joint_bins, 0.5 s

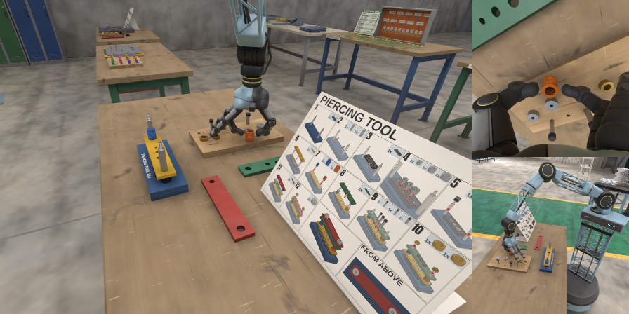R joints 54 69 27 83 -43 39 -99, 672 -443 45, 1 0 -100, -3 100 0, 39, tips 0 -32 158, 30 124 157, 0 30 160, -30 125 157. Torso joints 734. Base. Camera -144 -483 471, 84 9 -54, 12 -99 1

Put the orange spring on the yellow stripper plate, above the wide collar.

128 128 128 128 128 128 128 49 128 133 128 128 128 128 128 124 128 128 128 128 128 128 128 128
